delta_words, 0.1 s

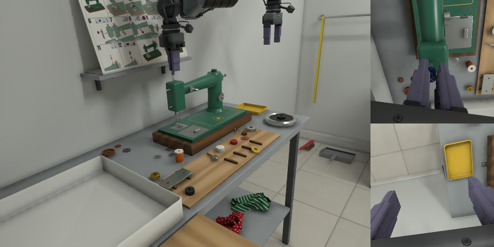R 404 118 1292, 0 100 0, -68 0 -73, 94. L -52 158 986, -1 100 0, 54 1 -84, 13. Base. Camera 449, -3 36 93, 100 7 0

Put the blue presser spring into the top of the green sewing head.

L left 1 down 8 close 3 B500500500
